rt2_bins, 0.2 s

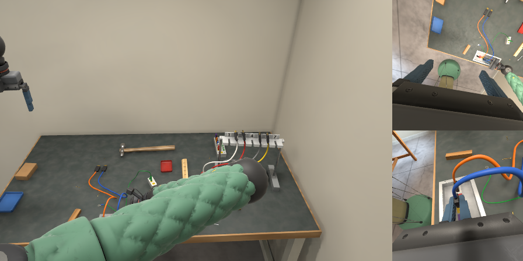R 663 -327 32, 8 80 -60, 100 -10 0, 10. L 759 -31 525, 0 0 -100, 0 -100 0, 110. Camera -152 -491 1003, 82 -15 -56, -16 -99 3

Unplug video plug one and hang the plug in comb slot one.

0 133 130 155 128 128 128 255 128 128 128 128 128 128 0
